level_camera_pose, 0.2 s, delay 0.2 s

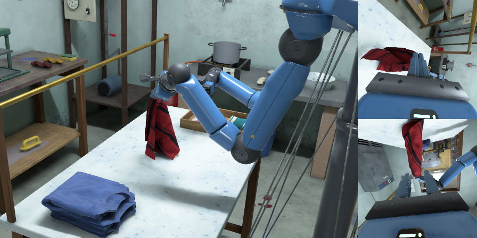R 74 567 1562, -53 21 -82, 84 0 -54, 36. L -65 496 1383, -37 59 72, 20 -71 68, 2. Base. Camera 759, 2 39 92, 100 -5 0
R519642641447521418584500446036 L484624596463559572520429568002 B500500500

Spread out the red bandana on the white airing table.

R519642640 L486611597465546581538428558000
